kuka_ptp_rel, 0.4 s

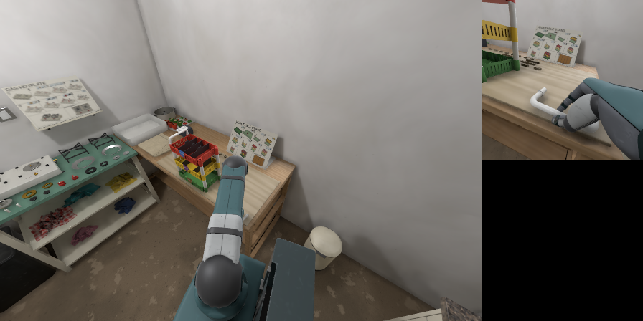R joints 74 77 123 -76 42, 213 -415 33, 50 -29 -82, -29 -94 16, 2, tips 15 35 124, 16 59 126, 7 44 67. Torso joints 817. Base. Head -69 41. Camera -30 93 957, 27 -71 -66, -94 -35 0

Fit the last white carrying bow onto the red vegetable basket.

PTP_REL {A1 0.02, A2 -12.29, A3 4.81, A4 7.99, A5 8.18}
GRIP(0.3)
SET_thumb({thumb_x -0.9, thumb_y -3.7, thumb_z 0.8})
SET_index({index_x -0.1, index_y 2.7, index_z 0.3})
SET_middle({middle_x 0.1, middle_y -0.8, middle_z 1.5})
